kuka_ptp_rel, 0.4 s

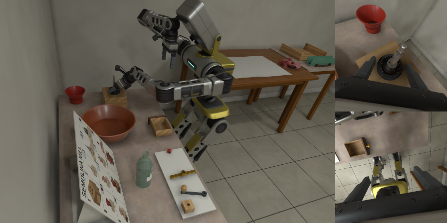R joints 122 31 -74 128 -48 97 -77, 220 -80 314, 0 0 -100, 0 -100 0, 110. L joints 84 1 -96 83 -128 49 49, 499 -181 112, 47 -51 -71, -74 -68 0, 75. Torso joints 357. Base. Camera 751 1068 856, -37 -73 -57, -92 37 12

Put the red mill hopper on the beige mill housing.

L: PTP_REL {A1 1.20, A2 2.38, A3 0.75, A4 4.62, A5 -0.08, A6 1.97, A7 1.51}
